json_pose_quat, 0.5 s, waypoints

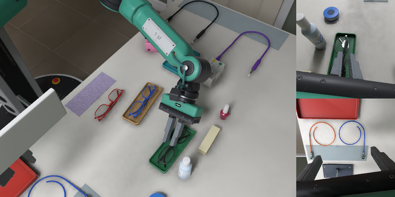R 557 -413 190, 0 0 -100, 0 100 0, 110. L 787 -109 38, 1 -72 -69, -96 18 -20, 14. Camera 917 -439 756, -29 49 -82, 89 45 -4
{"right": {"position": [0.557, -0.413, 0.190], "rotation": [0.001, 0.000, -1.000, -0.001], "gripper": 0.110}, "left": {"position": [0.787, -0.109, 0.038], "rotation": [0.234, 0.555, -0.733, 0.315], "gripper": 0.014}}

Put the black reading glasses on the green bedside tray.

{"right": {"rotation": [0.001, 0.000, -1.000, 0.000]}, "left": {"position": [0.780, -0.102, 0.067], "rotation": [0.235, 0.555, -0.733, 0.315]}}
